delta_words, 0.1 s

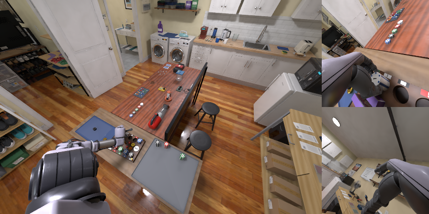R 263 570 -213, 76 47 45, 41 -88 24, 96, tips 15 -12 123, 26 105 124, 5 106 125, -16 106 122, -40 102 103. L -343 912 489, 0 100 0, 51 0 -86, 32, tips 14 -22 124, 22 -69 125, 5 -69 126, -12 -43 56, -28 -40 51. Base. Head 59 48. Camera 998, 0 74 67, 100 0 0

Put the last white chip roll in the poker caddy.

R right 0t500500500i500500500r500500500 L right 1 down 14 tipaway 0 close 15t503484496i500506498m500510496r500500500l500500500 B500500500 E499500
